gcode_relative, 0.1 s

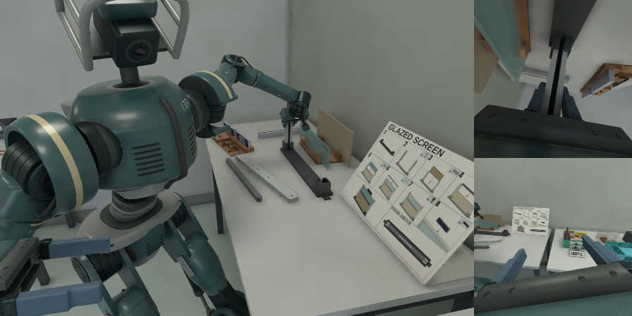R 301 -293 335, 60 79 -14, 79 -56 25, 110. L 16 784 137, -52 50 -70, -69 -72 -1, 30. Base. Camera 619 -418 608, -54 72 -43, 81 58 -5

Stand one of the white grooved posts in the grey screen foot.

T2 G91 G1 X0.1 Y0.2 Z-5.1 A0.0 B0.0 C0.0 S0.4
